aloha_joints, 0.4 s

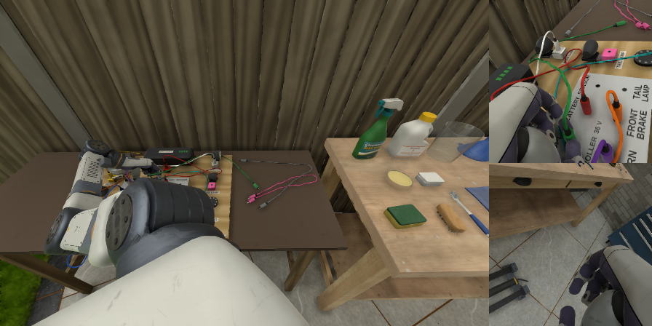R joints -46 70 68 124 79 -79 16, 392 -472 1092, 0 0 -100, 100 0 0, 6, tips 18 32 106, 18 62 108, 7 44 74, -10 40 66, -22 39 59. L joints -45 35 84 61 95 -96 -63, 42 686 864, 13 -37 -92, -98 -17 -7, 1, tips 19 -35 107, 18 -58 109, 7 -45 63, -10 -43 56, -22 -42 50. Torso joints 731. Base. Head 58 43. Camera 93 69 1447, 38 62 -69, 85 -52 0
[-0.789, 0.614, 1.459, 1.062, 1.651, -1.672, -1.095, 0.01, 0.019, -0.035, 0.107, 0.018, -0.058, 0.109, 0.007, -0.045, 0.063, -0.010, -0.043, 0.056, -0.022, -0.042, 0.050, -0.795, 1.217, 1.179, 2.169, 1.377, -1.380, 0.272, 0.07, 0.018, 0.032, 0.106, 0.018, 0.062, 0.108, 0.007, 0.044, 0.074, -0.010, 0.040, 0.066, -0.022, 0.039, 0.059, 0.731, 0.000, 0.000, 0.000, 1.020, 0.759]

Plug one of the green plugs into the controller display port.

[-0.770, 0.611, 1.457, 1.026, 1.655, -1.661, -1.077, 0.00, 0.023, -0.064, 0.085, 0.025, -0.031, 0.086, 0.007, -0.045, 0.063, -0.011, -0.043, 0.055, -0.022, -0.042, 0.050, -0.795, 1.222, 1.179, 2.171, 1.376, -1.381, 0.278, 0.07, 0.018, 0.031, 0.106, 0.018, 0.062, 0.107, 0.007, 0.044, 0.074, -0.010, 0.040, 0.066, -0.022, 0.039, 0.059, 0.731, 0.000, 0.000, 0.000, 1.018, 0.759]
